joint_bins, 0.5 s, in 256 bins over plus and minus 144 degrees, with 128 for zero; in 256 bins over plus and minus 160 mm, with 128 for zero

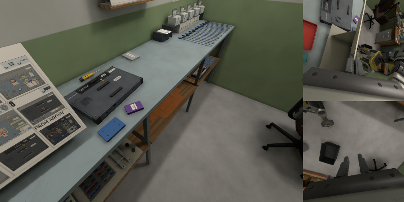R joints 70 93 -73 102 -90 88 103, 341 -499 976, 0 0 -100, 100 -8 0, 27. L joints 127 93 -100 80 -51 114 -29, 319 466 1160, 8 -66 -75, -59 -63 49, 3. Torso joints 438. Base. Camera 120 -2 1311, 69 -2 -72, -3 -100 0

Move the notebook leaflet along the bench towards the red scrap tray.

128 128 128 128 128 128 128 63 127 129 128 128 128 130 124 0 130 128 128 128
